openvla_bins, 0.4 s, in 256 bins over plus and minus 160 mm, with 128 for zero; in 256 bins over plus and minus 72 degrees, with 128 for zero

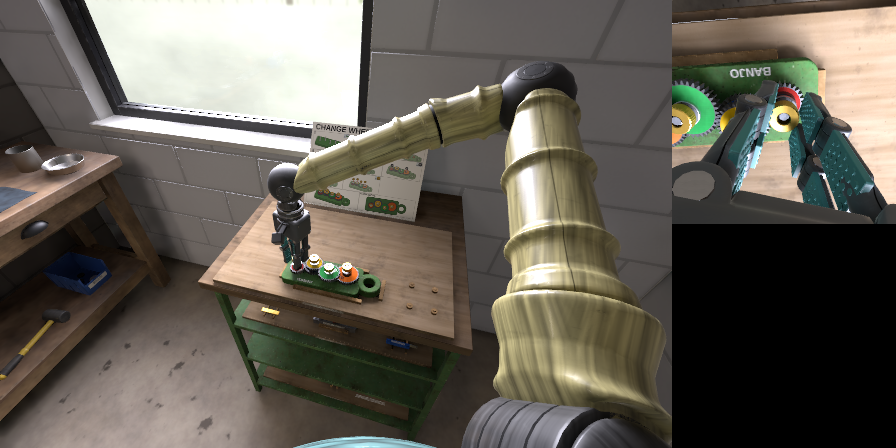R -108 87 807, 0 77 64, -80 -39 46, 23. Base. Head -29 40. Camera 675, 0 -77 -64

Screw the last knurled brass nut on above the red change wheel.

127 128 128 128 188 179 0 128 128 128 128 128
